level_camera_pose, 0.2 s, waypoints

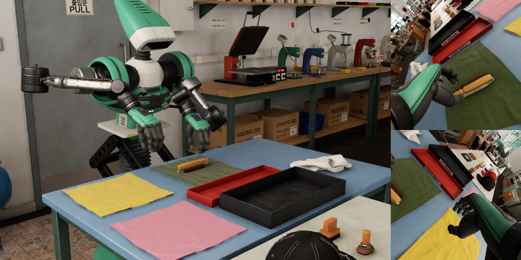R -156 408 1471, 0 100 0, 86 0 -51, 40, tips 15 20 124, 21 74 126, 4 74 126, -12 75 122, -27 77 109. L 0 479 1680, -1 100 -1, -70 0 71, 34, tips 15 -22 125, 24 -71 126, 6 -72 125, -10 -40 66, -21 -39 59. Base. Camera 555, 0 23 97, 100 1 0
R461602618500600500586500449040t500500500i500500500m500500500r500500500l500500500 L500620670499600499430500571034t500500500i500500500m500500500r500500500l500500500 B500500500

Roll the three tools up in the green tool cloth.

Lm500501500l499500500
